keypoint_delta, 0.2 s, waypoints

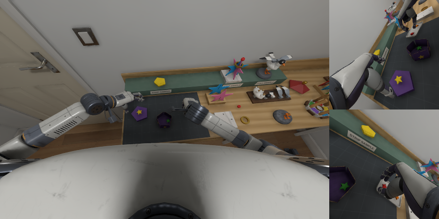R 121 585 298, 0 100 2, 9 -2 100, 24, tips 15 27 124, 24 66 126, 6 67 125, -10 41 66, -21 39 60. L -174 555 316, 18 97 16, -73 24 -64, 96, tips 15 12 123, 23 -105 125, 6 -106 125, -9 -40 66, -21 -39 59. Base. Head 0 62. Camera 671, 0 89 46, 100 0 0

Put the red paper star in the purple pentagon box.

R529519512496499496508499503t500500500i500500500m500500500r500500500l500500500 L500500500t500500500i500499500r500501499l500500500 B500500500
